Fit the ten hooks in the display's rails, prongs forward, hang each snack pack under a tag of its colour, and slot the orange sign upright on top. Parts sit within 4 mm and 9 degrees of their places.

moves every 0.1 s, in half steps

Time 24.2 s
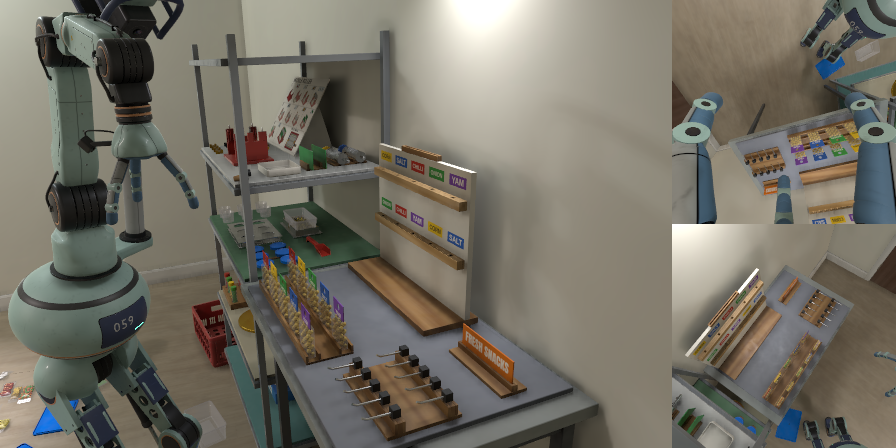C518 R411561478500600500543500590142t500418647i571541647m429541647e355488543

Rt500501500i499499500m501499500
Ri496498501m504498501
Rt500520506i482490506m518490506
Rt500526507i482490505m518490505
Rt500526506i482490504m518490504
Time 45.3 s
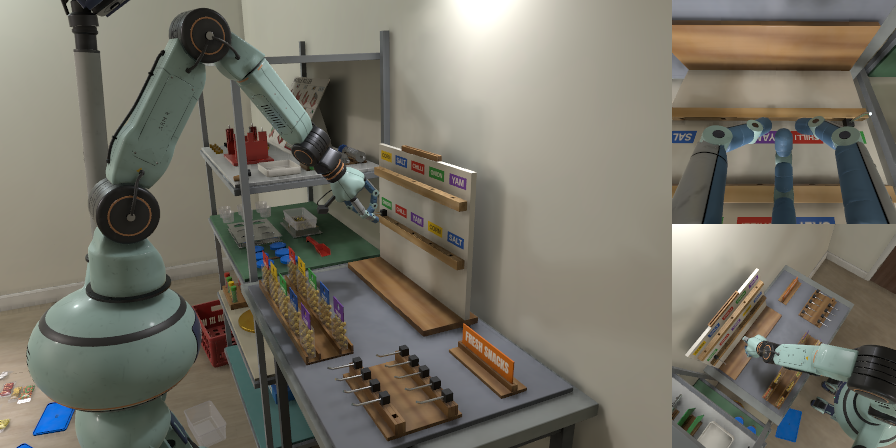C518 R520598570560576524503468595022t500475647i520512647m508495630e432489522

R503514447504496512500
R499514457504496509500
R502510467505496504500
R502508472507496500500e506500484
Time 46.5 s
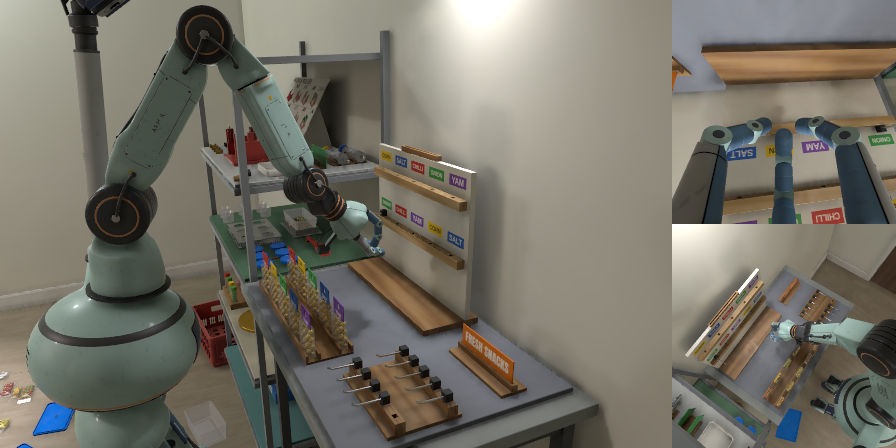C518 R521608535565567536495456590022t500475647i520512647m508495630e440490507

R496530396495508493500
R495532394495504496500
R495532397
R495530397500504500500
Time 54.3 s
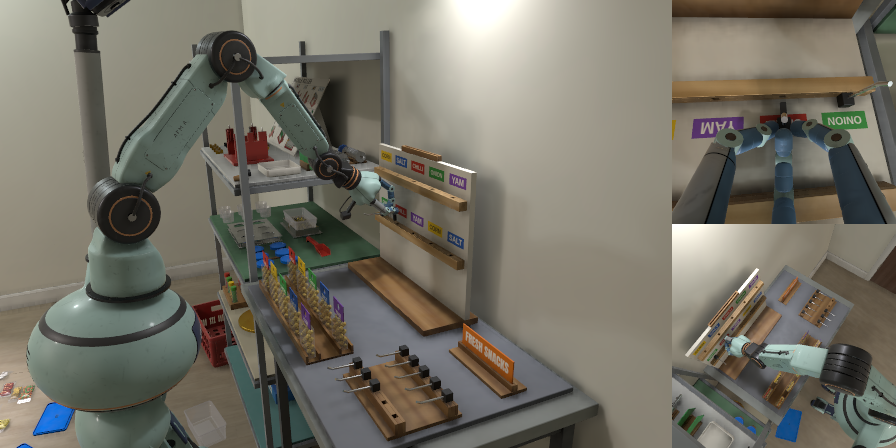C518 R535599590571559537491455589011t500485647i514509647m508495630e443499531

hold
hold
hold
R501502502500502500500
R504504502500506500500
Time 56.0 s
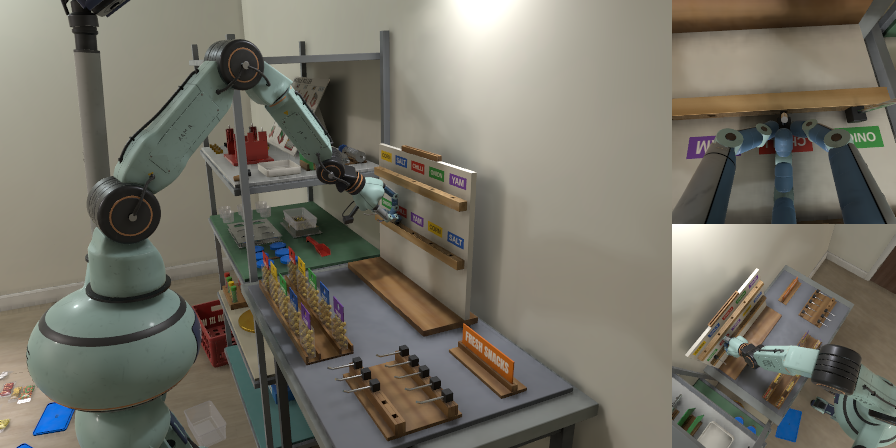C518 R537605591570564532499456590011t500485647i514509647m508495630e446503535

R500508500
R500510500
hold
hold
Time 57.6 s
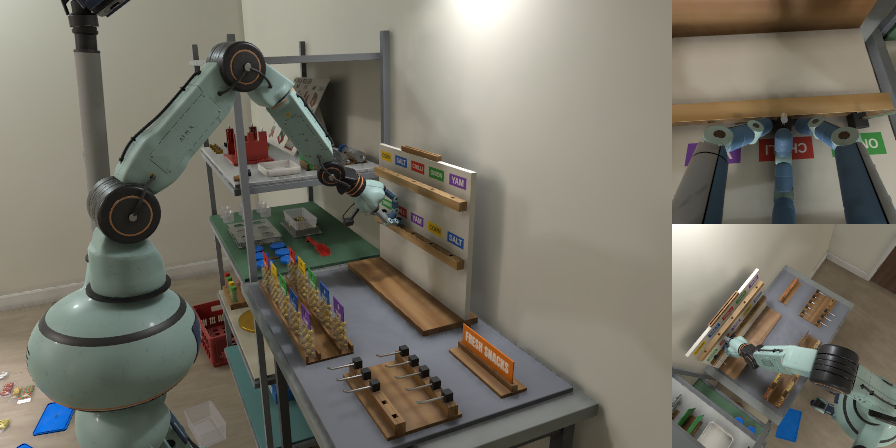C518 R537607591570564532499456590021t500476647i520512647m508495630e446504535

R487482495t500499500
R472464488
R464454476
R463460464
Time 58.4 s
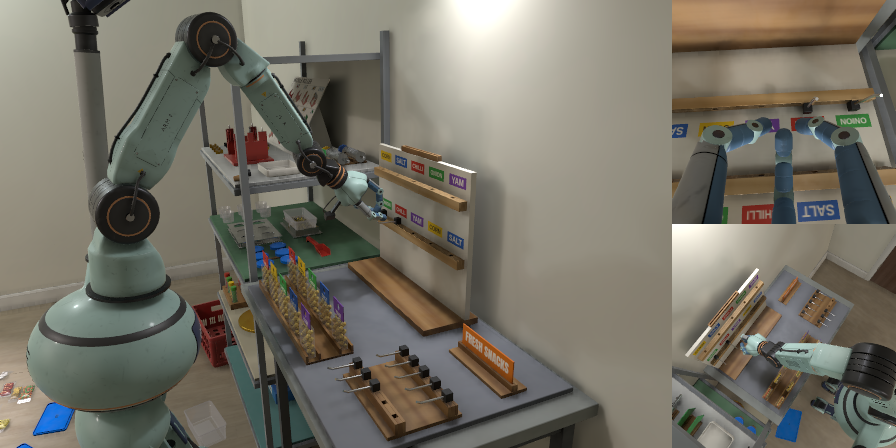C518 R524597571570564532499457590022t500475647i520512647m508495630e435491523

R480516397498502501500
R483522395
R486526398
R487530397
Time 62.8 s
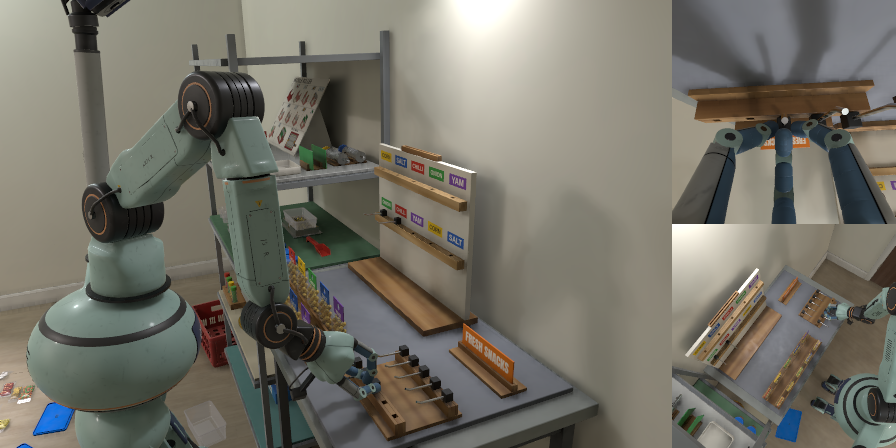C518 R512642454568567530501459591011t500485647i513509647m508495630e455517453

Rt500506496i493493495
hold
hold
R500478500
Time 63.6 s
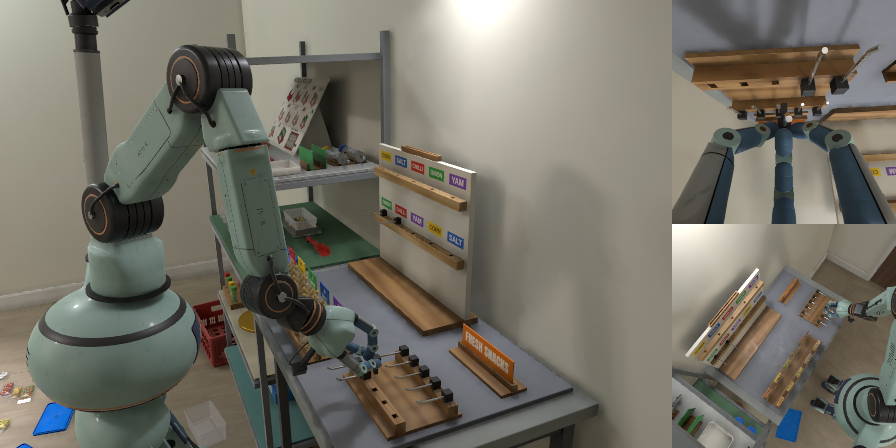C518 R513629457568567530501459591011t500485646i512509646m508495630e450508459

R518446558
R522450577502500499500
R522456589
R524460595501498497500
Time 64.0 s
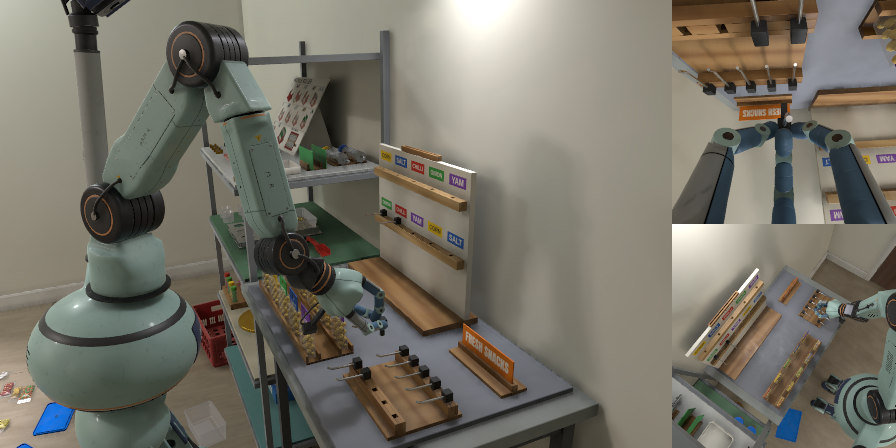C518 R517619474569566530501458591011t500485646i512509646m508495630e447498472

R523464596502496496500
R520468596
R519470598503498498500
R517472602502498496500
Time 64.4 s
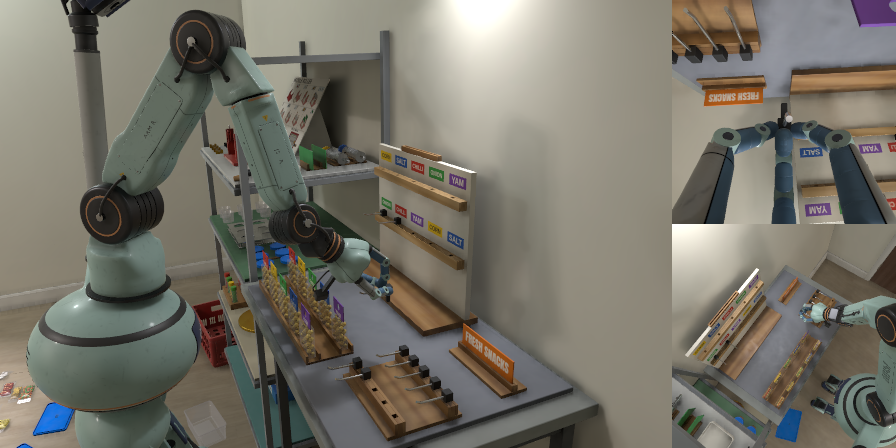C518 R522612496570564532498457590011t500485646i512509646m508495630e445493486

R516474601
R515476599502496496500
R516476601
R514478602502496496500
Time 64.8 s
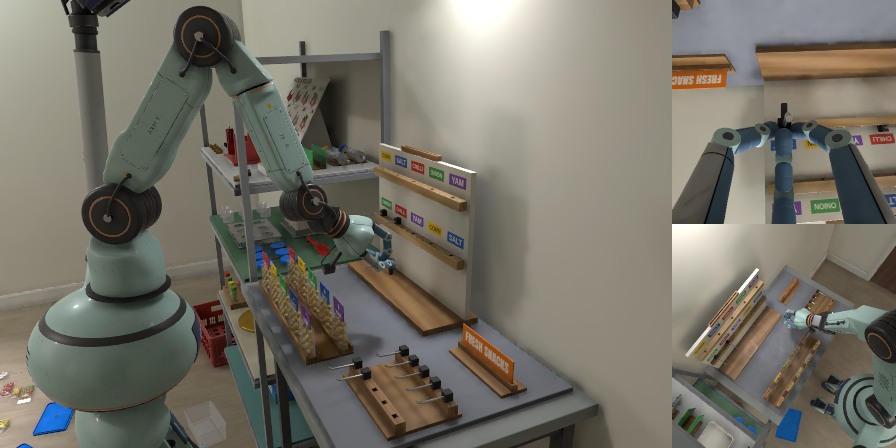C518 R525606518570562534496456590011t500485646i512509646m508495630e442491498

R514478602
R513480603502498499500
R514480602503498498500
R513482600502498496500
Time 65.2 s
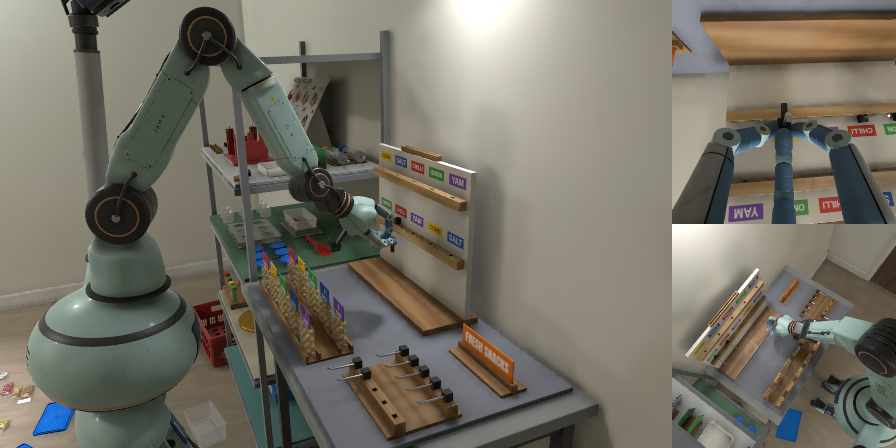C518 R528602540571561536494455589010t500485646i512509646m508495630e440490508

R517484602
R520486600502498499500
R527488596
R536492580
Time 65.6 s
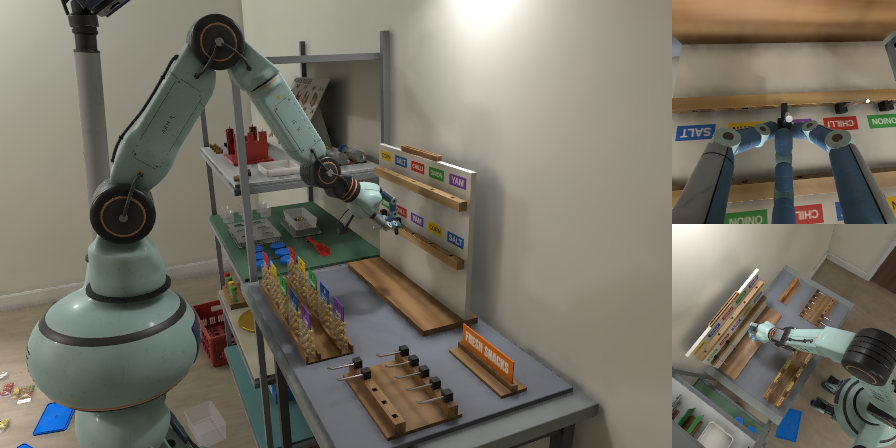C518 R534599561571560537493455589010t500485646i512509646m508495630e441492517

R542498561
R544504540
R540506526
R524504510
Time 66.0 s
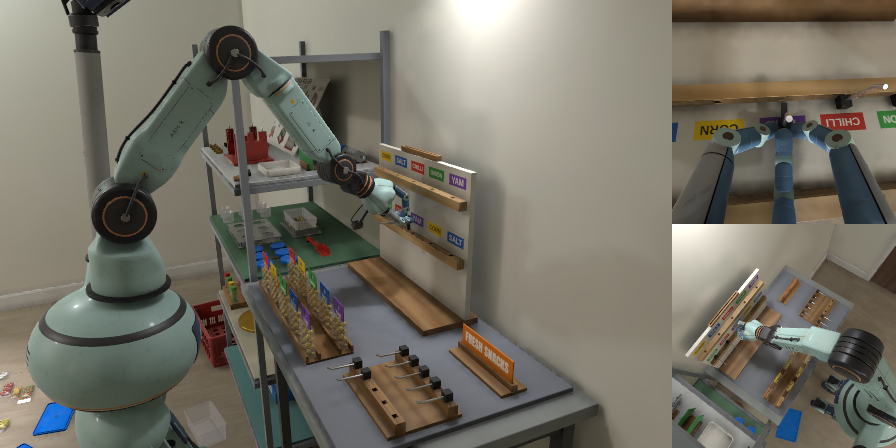C518 R542600569571560537492455589010t500485646i512509646m508495630e446497522

R508500502
hold
hold
R500500500499498498500
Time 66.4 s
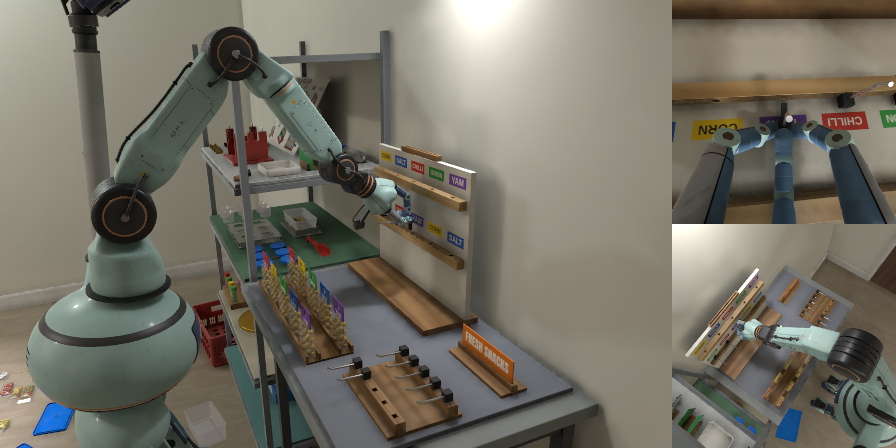C518 R543600569571560537492455589010t500485646i512509646m508495630e446498522

R502502503498498497500
R505506504495500496500
R506506505492500496500
R506506505493500497500
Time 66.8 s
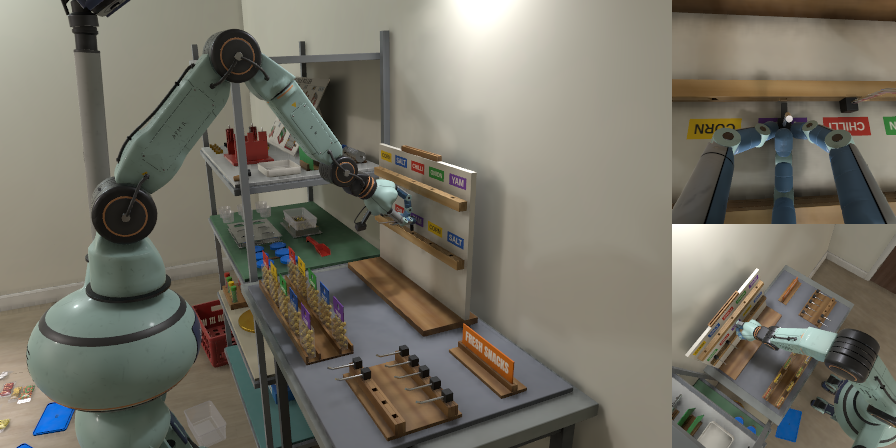C518 R544601570573559535490459590010t500485646i512509646m508495630e447499523

R505508504496500498500
R504510502
R503510501498500501500
R503510501
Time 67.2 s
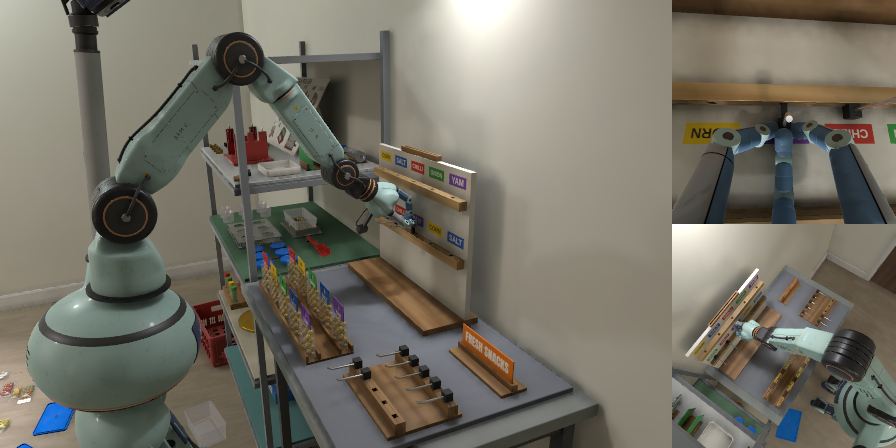C518 R545603571573560534490460591010t500485646i512509646m508495630e448500524

R503510501498500504500
R503508501497500507500
R503506501497500507500
R503506501497500507500
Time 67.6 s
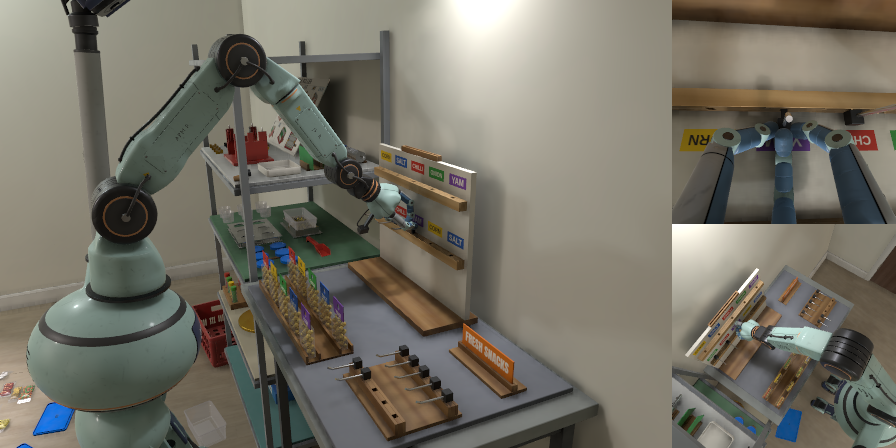C518 R545605571570563533492461592010t500485646i512509646m508495630e449501524

R501508502497500507500
R501510502497500507500
R501510502
R500510500
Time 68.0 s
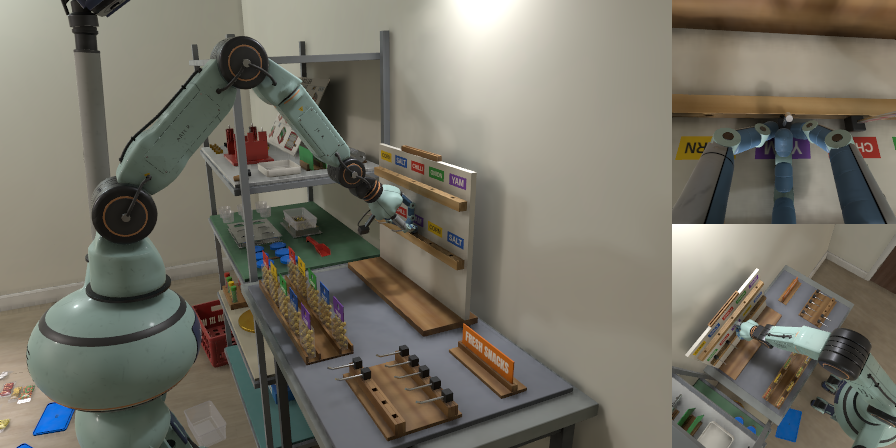C518 R545607571568566532493462592010t500485646i512509646m508495630e450502525

hold
R500502500
hold
hold
Rt500487500i508504499
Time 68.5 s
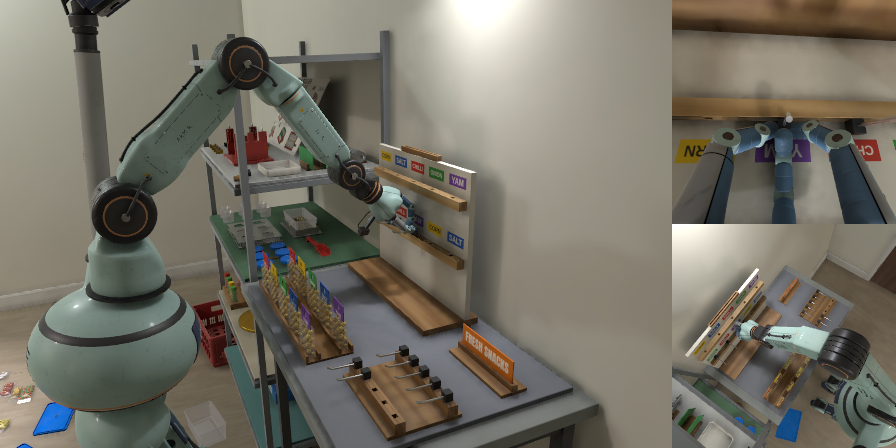C518 R545607571568566532493462592011t500484646i512509646m508495630e451502525

Rt500489498i507504499
Rt500490498i507504499
Rt500496500i505503501
Rt500500502i502500501
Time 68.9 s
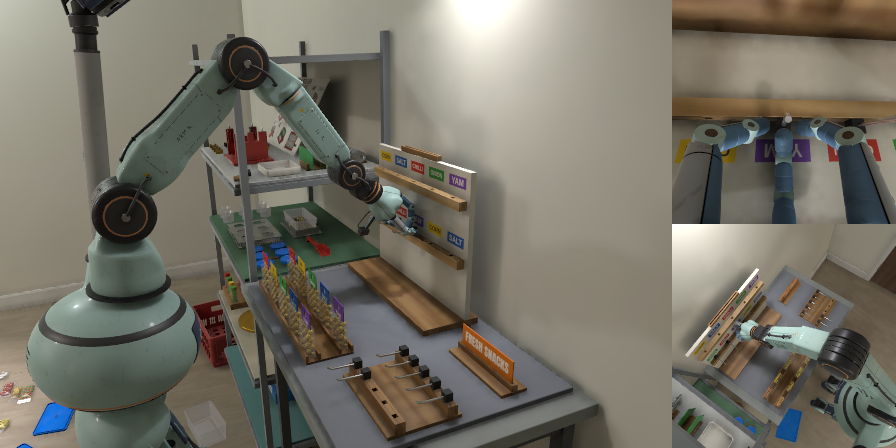C518 R545607571568566532493462592024t500473645i520513645m508495630e450502525

Rt500502502i501499502
Rt500503502i499498501
Rt500503501
Rt500501500
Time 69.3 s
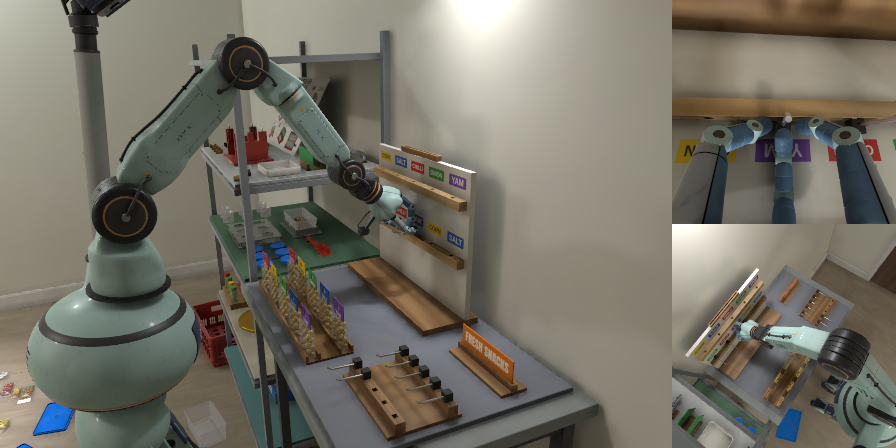C518 R545607571568566532493462592021t500476647i519512646m508495630e450502525

Rt500501499
Rt500499500
hold
R499498498
R487482495
R475466488
R465460478
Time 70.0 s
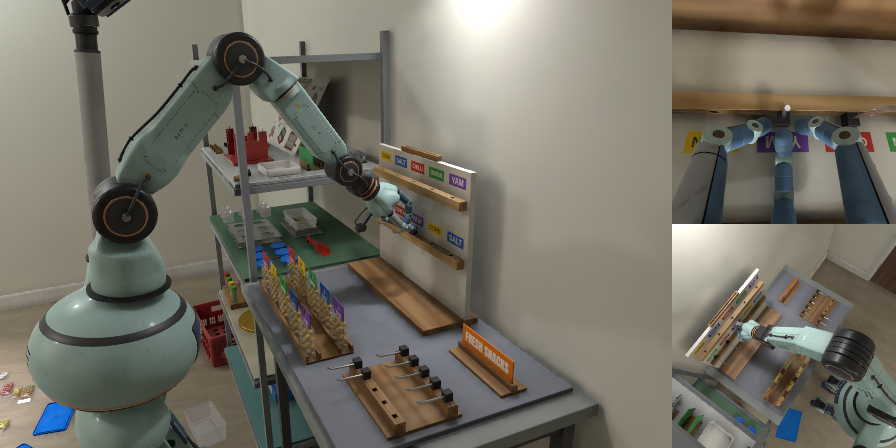C518 R543603570568566532493462592021t500476647i519512646m508495630e447499524

R462464466
R463478450
R466492436500502500500
R464506420
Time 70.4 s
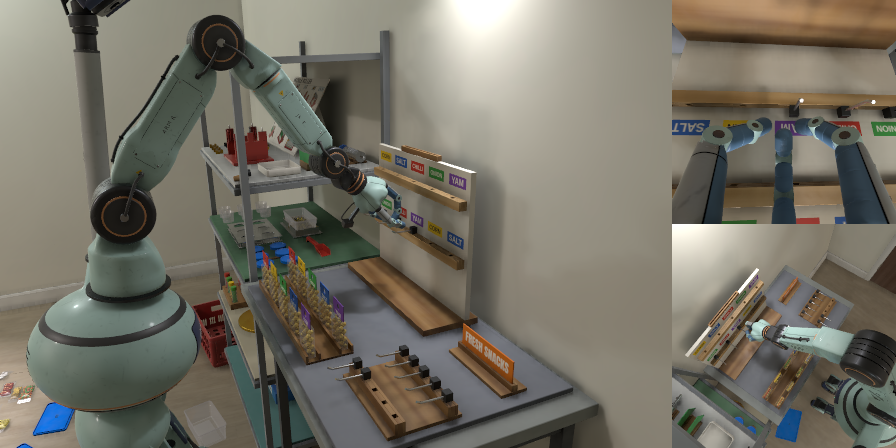C518 R534598559568566532494462592021t500476647i519512646m508495630e440492517

R465516410
R467524403500502500500
R471530401501502502500
R472534403501502502500
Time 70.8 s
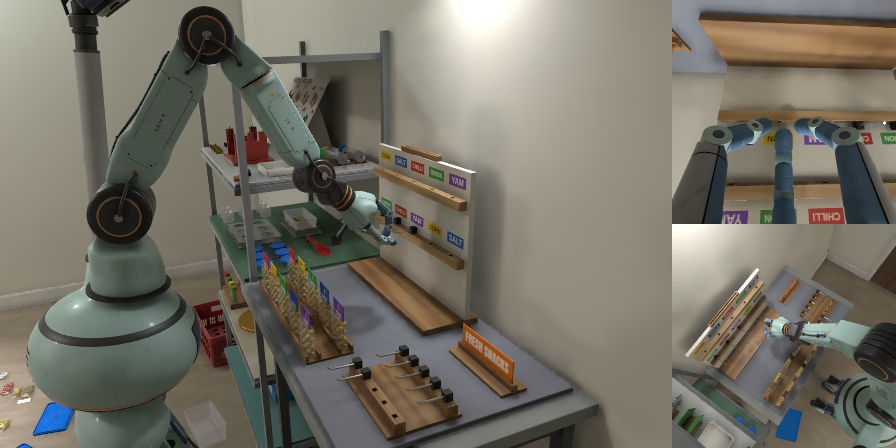C518 R527603539568566531494462592021t500476647i519512646m508495630e439489509

R473536404501502502500
R475538403501502502500
R477538404501502502500
R476540402501504502500
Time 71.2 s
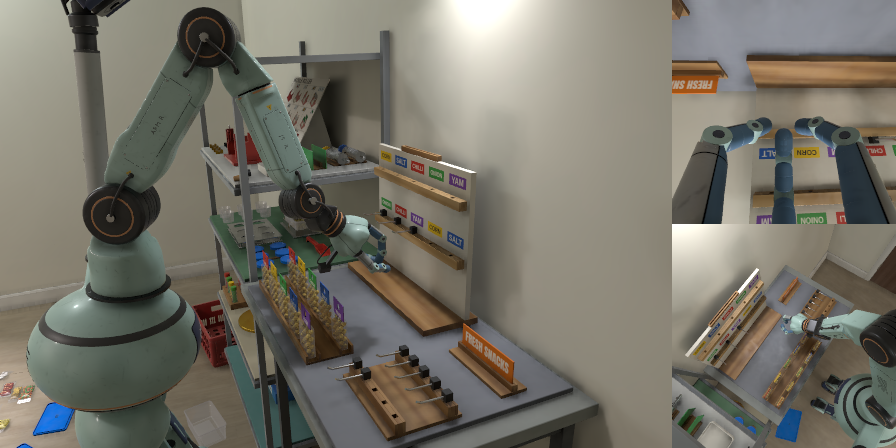C518 R521611518568566531496461592021t500476647i519511646m508495630e443491500

R476538405501504502500
R476538405501502502500
R476538405501502502500
R475540403501504502500
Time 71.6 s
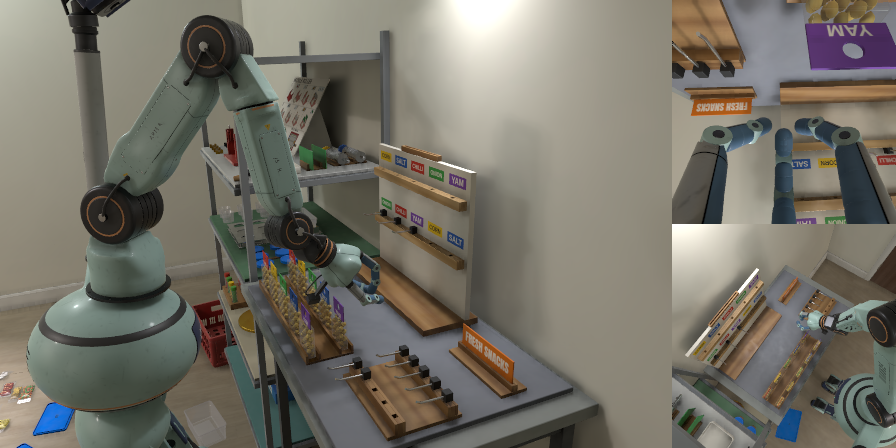C518 R516620497568566531498459591021t500476647i519511646m508495630e449496487

R476538405
R476536405501502502500
R473536404
R475530415
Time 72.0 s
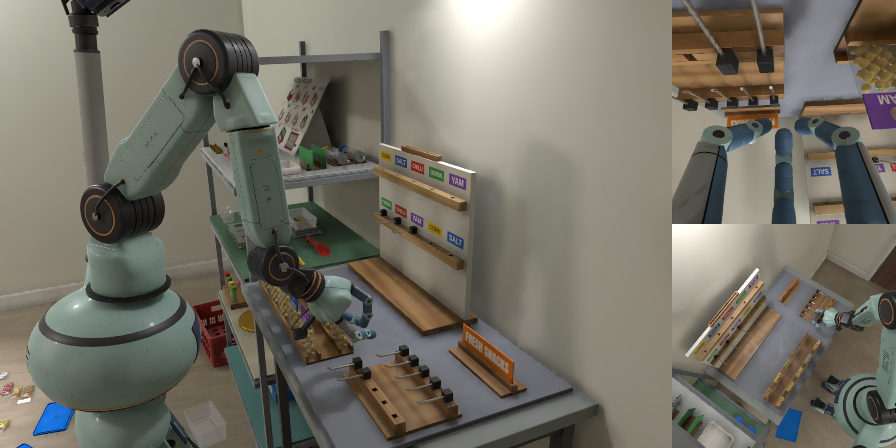C518 R511628477568567531500458591021t500476647i519511646m508495630e451502471

R478526425
R482520439
R485514454
R491506477
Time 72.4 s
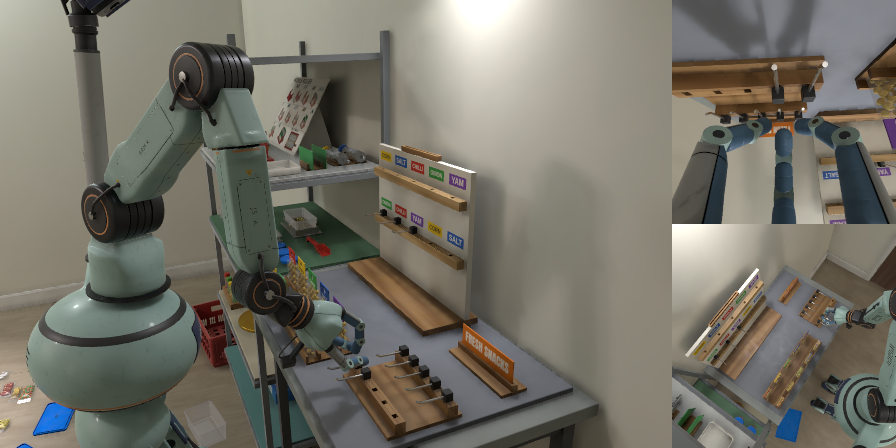C518 R506632463568567531500458591021t500476647i519511646m508495630e450507460

R497502492
hold
hold
R505514504
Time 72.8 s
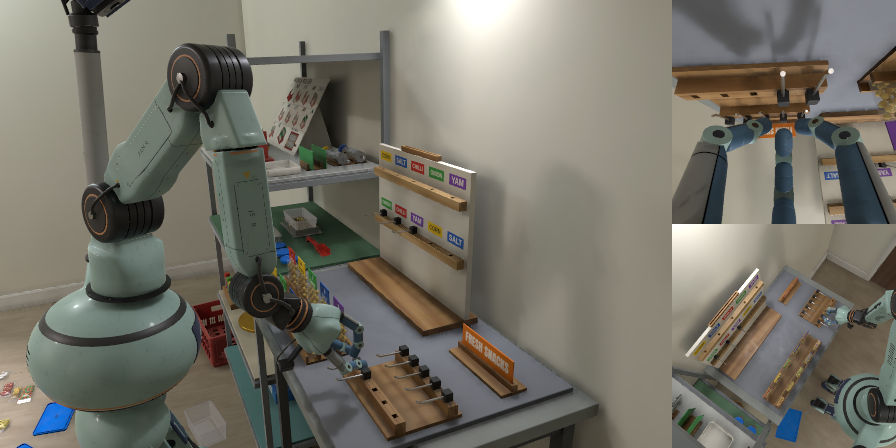C518 R506632462568567530500459591021t500476647i519511646m508495630e450507459

R509528506
R509534506
R507532503502502499500
R504528502
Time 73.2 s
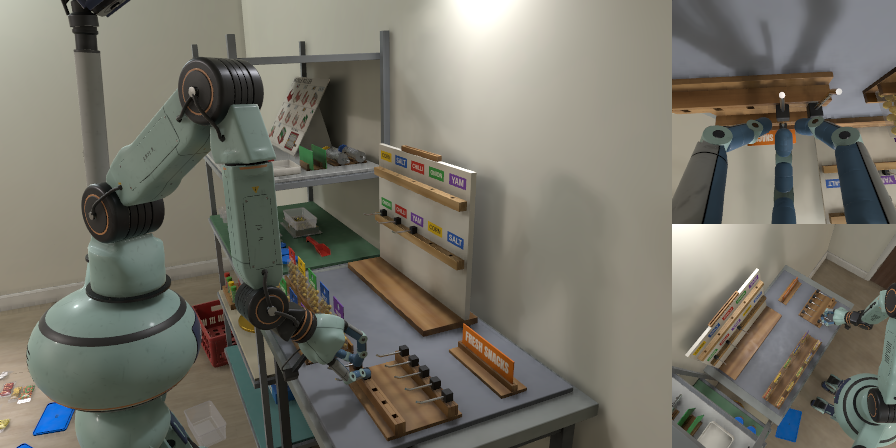C518 R508639463568567531500458591021t500476647i519511646m508495630e455513458

R501522502500500500500
hold
R500504500
hold
hold
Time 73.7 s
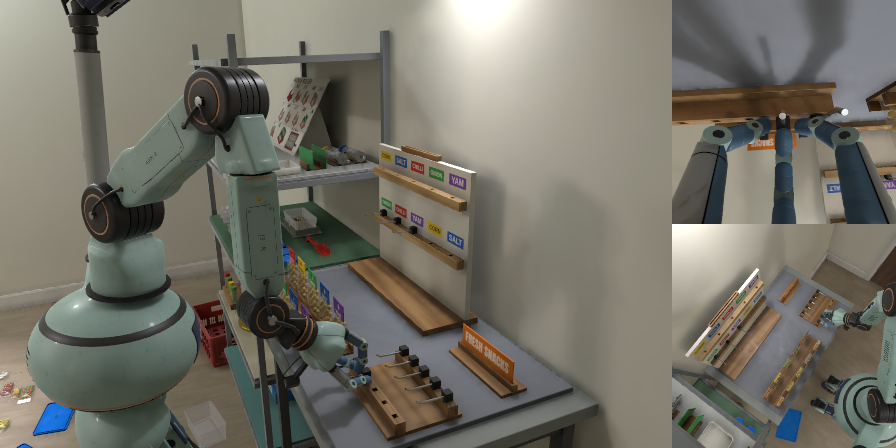C518 R508642463568567531500458591021t500476647i519511646m508495630e456515457

Rt500509500i496497500
Ri494496500
hold
Ri497498500
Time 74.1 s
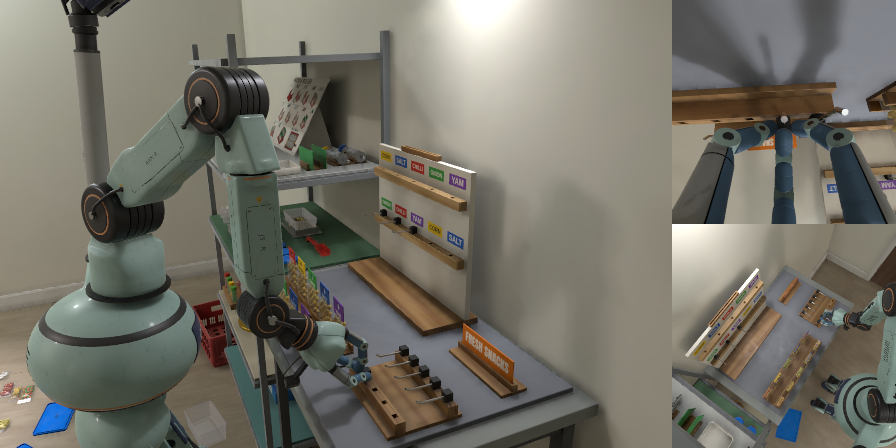C518 R508642463568567531500458591013t500483647i515509647m508495630e456515457

Rt500503499i497498500
Rt500505499i495497500
Rt500506498i494496499
Rt500507498i494495498
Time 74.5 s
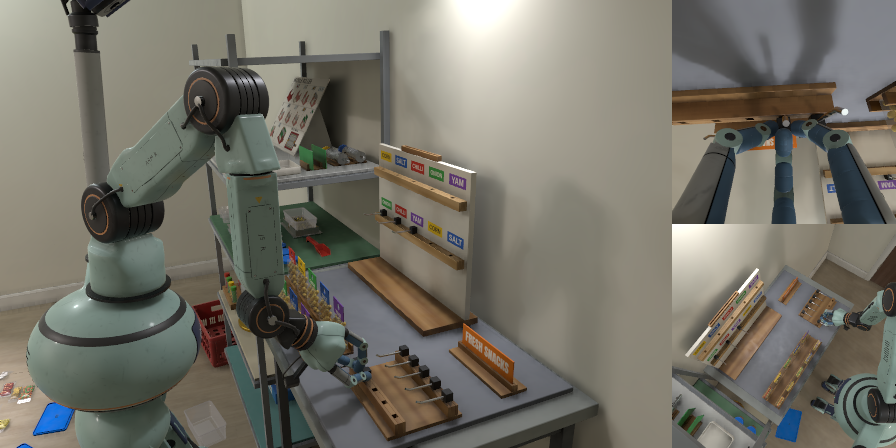C518 R508642463568567531500458591011t500484647i514509648m508495630e456515457

Rt500507497i494494496
Rt500507496i494493495
hold
hold
R500478500
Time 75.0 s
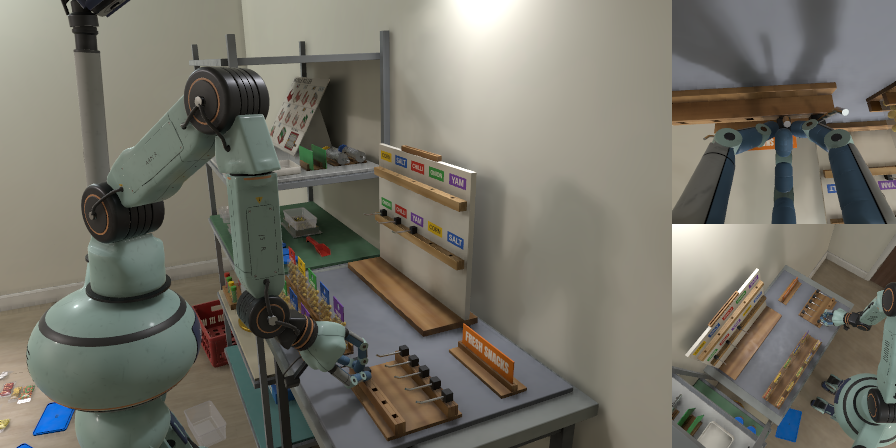C518 R508642463568567531500458591011t500485646i514509647m508495630e456515457

R501454502
R504444509
R511444519
R522446536
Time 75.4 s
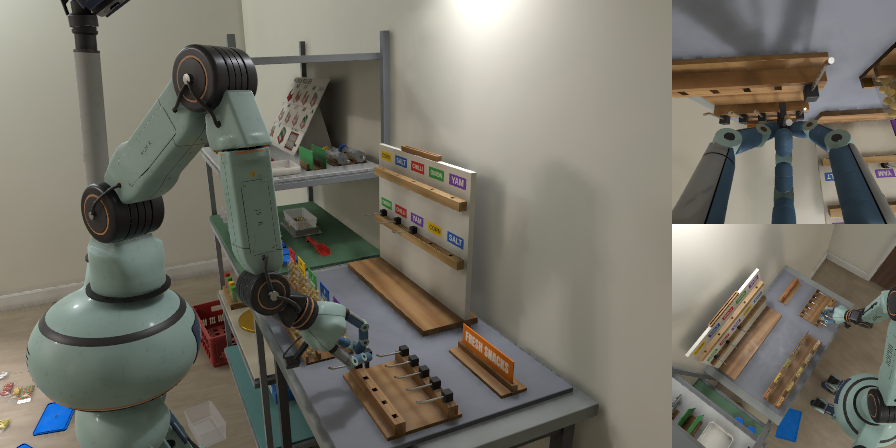C518 R509631465568567530500458591011t500485646i513509647m508495630e451506463

R530448554
R536452570502498499500
R540454579502498496500
R541458584502498496500
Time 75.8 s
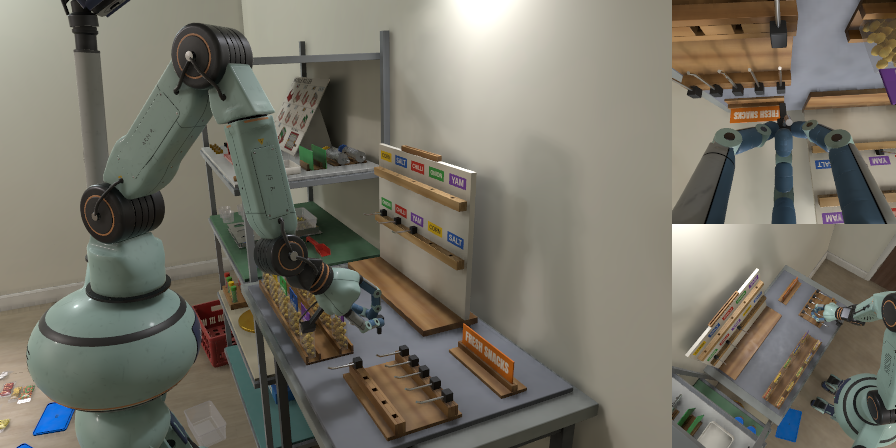C518 R517620479569566531499458591011t500485646i513509647m508495630e449498476

R540460587502498496500
R540462589502498496500
R538466590502496496500
R536466592502496496500
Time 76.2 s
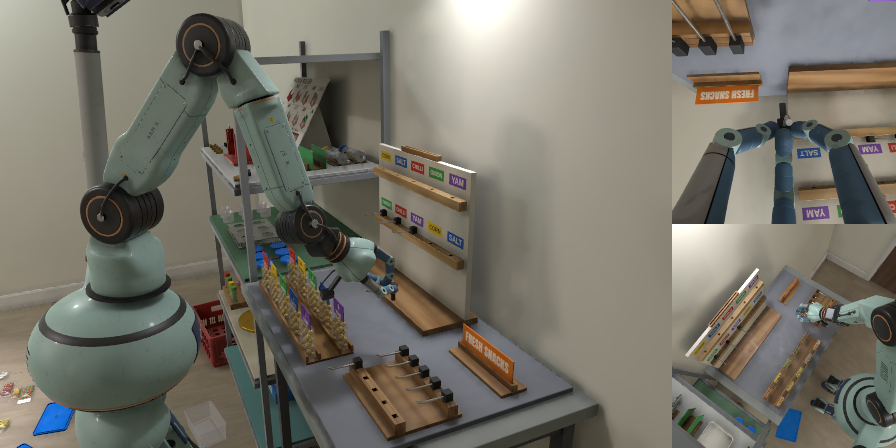C518 R525612499570564533497457590011t500485646i513509647m508495630e447494489

R535468593502498496500
R533468594501498494500
R533470594
R533472594501496497500
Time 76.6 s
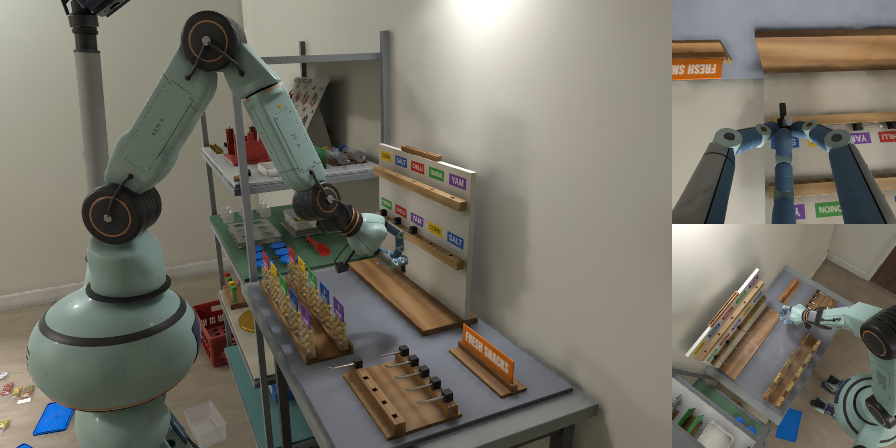C518 R533605519571561535494456590011t500485646i513509647m508495630e445492499

R533474594502496496500
R534476591
R538478590
R543484577
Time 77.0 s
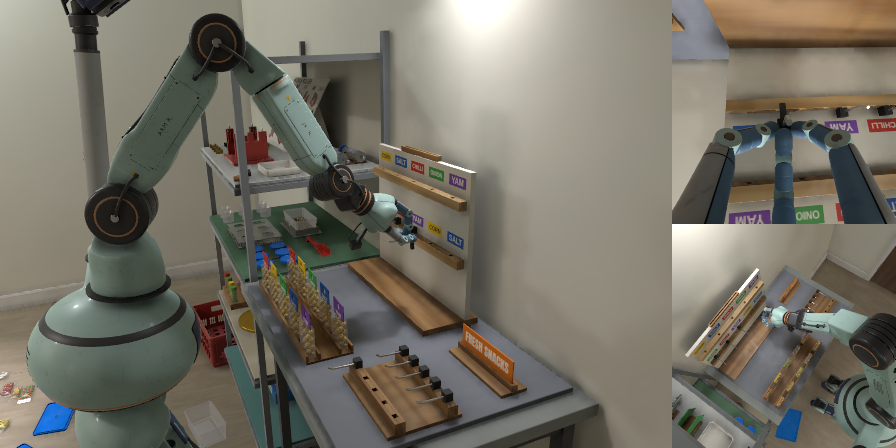C518 R540600539571560536492456589011t500485646i513509647m508495630e445493508

R546492560501498497500
R544500540
R539504522
R524502510
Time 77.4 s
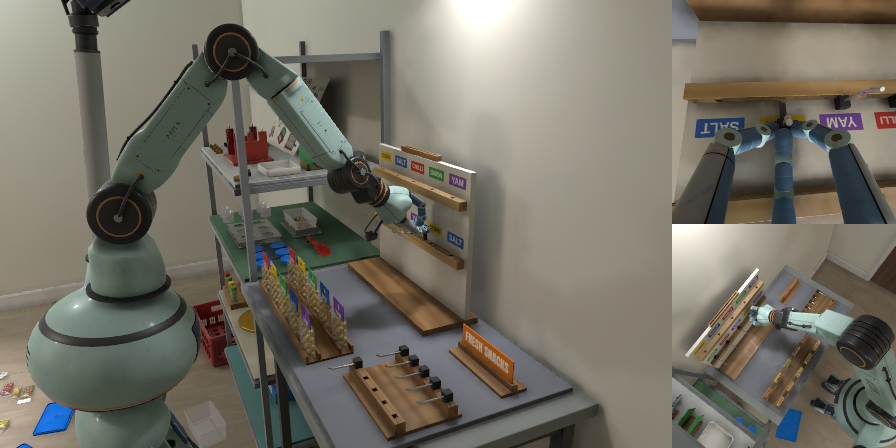C518 R550599548572559537491456589011t500485646i513509647m508495630e450498512

R509500503
hold
hold
R502502499501502502500
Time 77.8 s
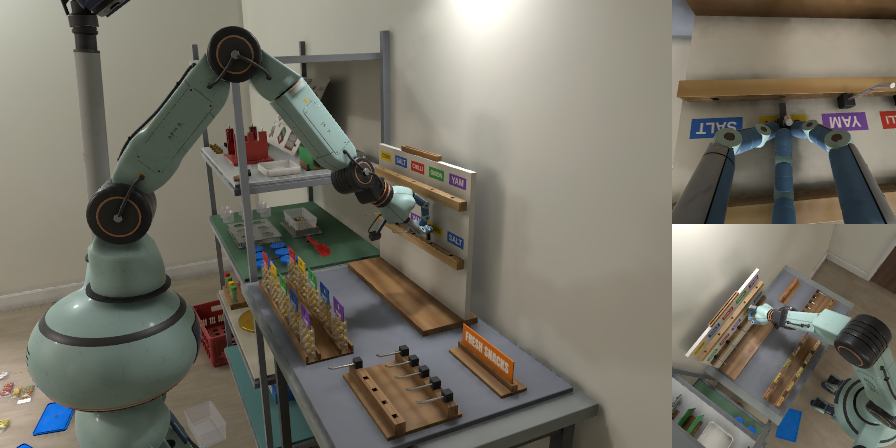C518 R551599549572559537491455589011t500485646i513509647m508495630e450498512

R506504501
R507506503504502502500
R508506504504502502500
R507508503
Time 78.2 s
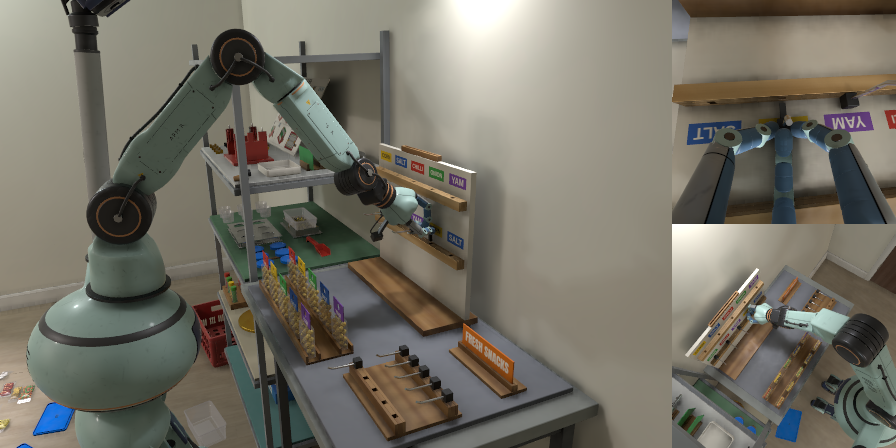C518 R553601550571560537493453588011t500485646i513509647m508495630e452499513

R503510501501502502500
R502510499
R501510502
R501510502
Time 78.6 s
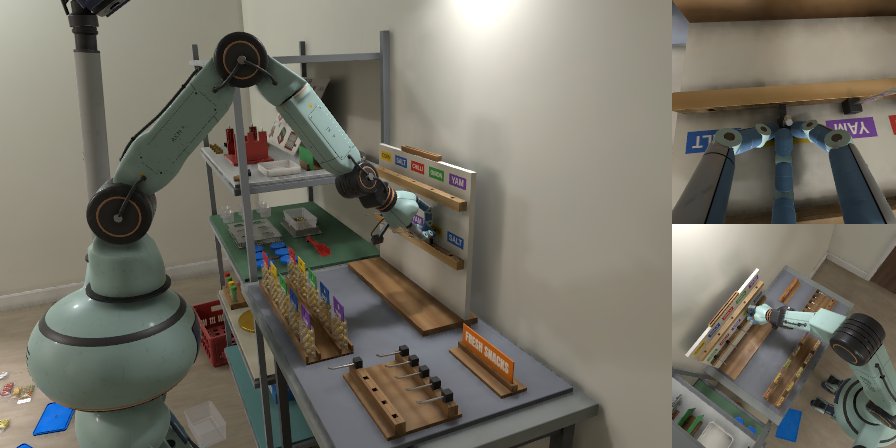C518 R553603550571560537494453588011t500485646i513509647m508495630e453501513

R503510501498500504500
R503510501499500506500
R500512500499500506500
R500512500498500504500
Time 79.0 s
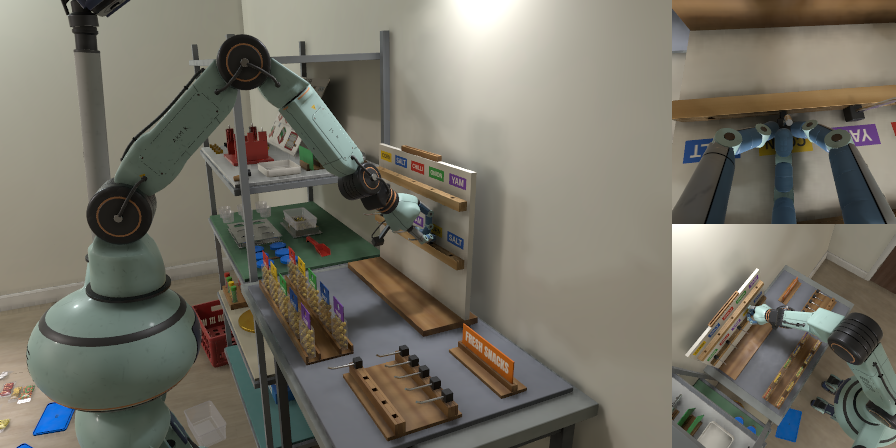C518 R553605550569563536496454589011t500485646i513509647m508495630e454502514

R500510500
R500508500
hold
hold
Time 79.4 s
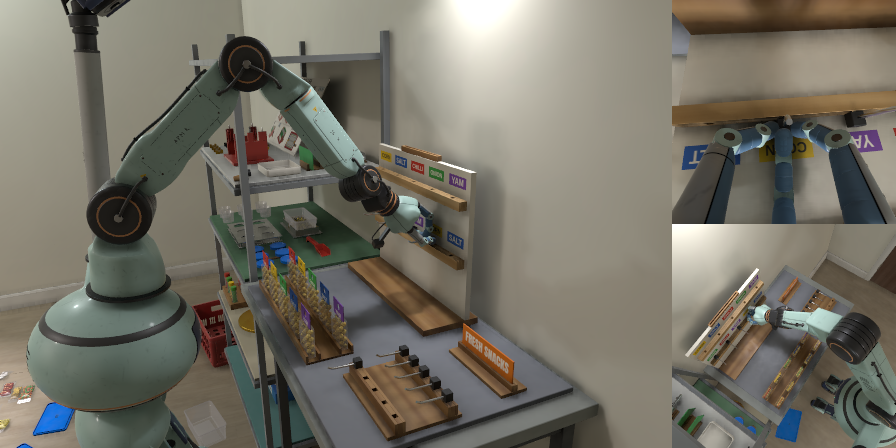C518 R553607550569563536496454589011t500485646i513509647m508495630e455503514

hold
Rt500488499i508505500
Rt500491497i507504499
Rt500491497i507504499
